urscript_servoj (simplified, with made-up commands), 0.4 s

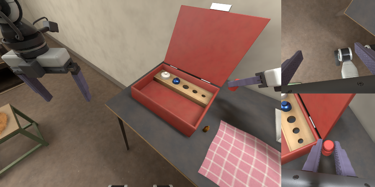R joints 57 92 -53 118 84 -56 14, 492 -397 126, 61 15 -78, 25 -97 1, 28. L joints 119 56 -104 114 -72 93 -124, 399 250 149, 0 0 -100, 0 -100 0, 128. Torso joints 276. Head 0 48. Camera 148 0 444, 67 0 -74, 0 -100 0
right: servoj([1.0019, 1.6132, -0.9227, 2.0633, 1.4681, -0.9720, 0.2451])
right: rq_move(199)
left: servoj([2.0713, 0.9831, -1.8202, 1.9892, -1.2519, 1.6191, -2.1620])
left: rq_move(0)
set_torso([0.276])
set_head([-0.0020, 0.8360])

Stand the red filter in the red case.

right: servoj([1.1040, 1.3041, -0.9490, 2.2008, 1.1118, -1.2744, 0.7614])
right: rq_move(203)
left: servoj([2.0696, 0.9840, -1.8214, 1.9911, -1.2547, 1.6164, -2.1616])
set_torso([0.277])
